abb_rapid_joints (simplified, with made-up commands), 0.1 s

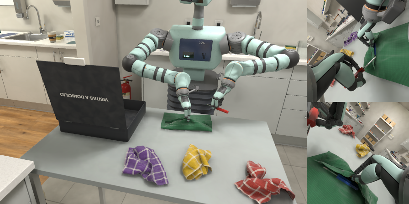R joints 74 36 -79 105 48 -81 112, 516 5 44, 14 13 -98, 97 17 16, 0, tips 11 32 105, 14 42 105, 5 38 53. L joints 70 66 -69 122 71 -66 67, 471 133 93, 0 0 -100, -85 53 0, 3, tips 16 -27 90, 16 -48 92, 5 -38 54. Torso joints 250. Base. Camera 1502 36 598, -88 -18 -43, -20 98 1
T_ROB_R: MoveAbsJ [74.1,36.0,-78.8,105.0,48.3,-80.7,112.3], v10, fine, tool0;
T_ROB_R: g_MoveTo 0.0;
T_ROB_R: Set_thumb [11.5,31.8,104.6];
T_ROB_R: Set_index [14.0,42.5,105.3];
T_ROB_R: Set_middle [5.2,38.2,52.7];
T_ROB_L: MoveAbsJ [70.1,65.6,-69.2,121.9,71.5,-65.8,67.2], v10, fine, tool0;
T_ROB_L: g_MoveTo 2.6;
T_ROB_L: Set_thumb [15.7,-27.5,90.4];
T_ROB_L: Set_index [16.2,-47.8,92.3];
T_ROB_L: Set_middle [5.3,-37.7,54.3];
Set_torso [249.8];
Set_base [0.0,0.0,0.0];

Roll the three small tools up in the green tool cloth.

T_ROB_R: MoveAbsJ [74.4,36.7,-77.9,103.9,50.6,-78.4,110.9], v50, fine, tool0;
T_ROB_R: Set_thumb [14.1,46.4,99.6];
T_ROB_R: Set_index [17.3,26.6,98.1];
T_ROB_R: Set_middle [5.2,38.2,52.6];
T_ROB_L: g_MoveTo 0.0;
T_ROB_L: Set_thumb [15.8,-32.3,88.3];
T_ROB_L: Set_index [16.7,-43.0,89.7];
T_ROB_L: Set_middle [5.3,-37.8,54.3];
Set_base [-0.2,0.1,0.0];
